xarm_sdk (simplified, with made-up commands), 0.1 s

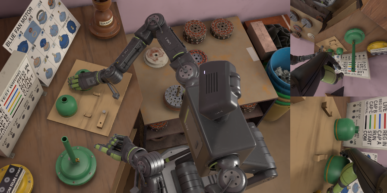R 458 -479 36, 17 -69 -70, 97 25 -1, 96, tips 15 -19 119, 21 113 120, 4 113 122, -12 114 118, -28 110 99. L 445 3 346, 85 -52 -5, 32 43 85, 3, tips 15 -34 124, 16 -60 126, 6 -44 74, -10 -40 66, -21 -39 60. Base. Camera 431 459 1433, -15 -48 -86, -97 25 3
right.set_servo_cartesian([457.9, -478.7, 35.6, -179.3, 45.4, 104.9])
right.set_gripper_position(850)
right.move_thumb(15.3, -19.2, 119.1)
right.move_index(20.8, 112.9, 120.1)
right.move_middle(3.9, 113.4, 121.5)
right.move_ring(-12.4, 114.2, 117.6)
right.move_little(-28.0, 109.6, 98.7)
left.set_servo_cartesian([444.9, 2.5, 345.6, 93.6, 32.1, 60.2])
left.set_gripper_position(25)
left.move_thumb(15.1, -33.8, 124.2)
left.move_index(15.7, -59.7, 125.6)
left.move_middle(6.1, -43.6, 74.3)
left.move_ring(-9.7, -39.7, 65.6)
left.move_little(-21.3, -38.7, 59.8)
base.move(0.0, 0.0, 0.0)

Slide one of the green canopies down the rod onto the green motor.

right.set_servo_cartesian([458.8, -479.5, 33.1, -179.5, 45.4, 104.8])
right.move_thumb(15.4, -19.3, 118.6)
right.move_index(20.8, 113.1, 120.1)
right.move_middle(3.9, 113.2, 121.8)
right.move_ring(-12.5, 114.2, 117.1)
right.move_little(-28.6, 110.8, 98.0)
left.set_servo_cartesian([445.1, 2.8, 345.4, 93.6, 32.1, 60.2])
left.set_gripper_position(26)
left.move_thumb(15.0, -33.9, 124.1)
left.move_index(15.2, -59.9, 125.8)
left.move_middle(5.8, -43.9, 74.0)
left.move_little(-20.9, -38.8, 59.2)
